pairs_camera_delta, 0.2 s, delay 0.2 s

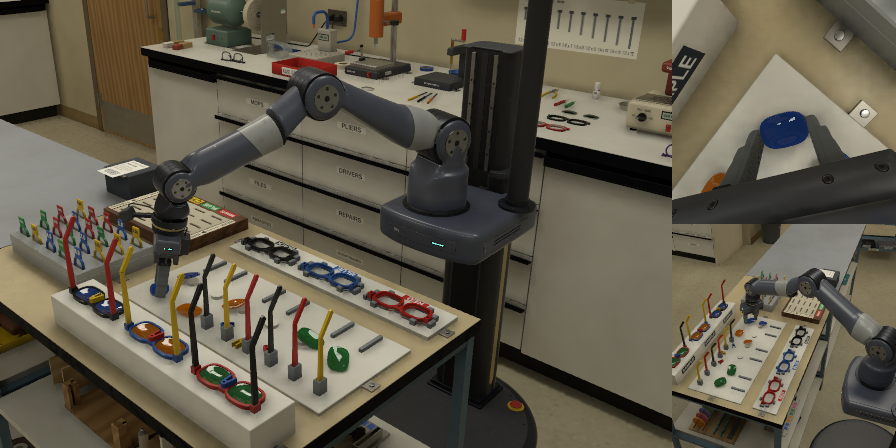R -356 122 1470, -21 91 35, -23 -40 89, 51. Base. Camera 730, 1 -91 -41

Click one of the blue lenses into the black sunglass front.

position x=+14 y=-23 z=+3 rotation rx=+0.1 ry=-2.0 rz=-0.9 grip=-6
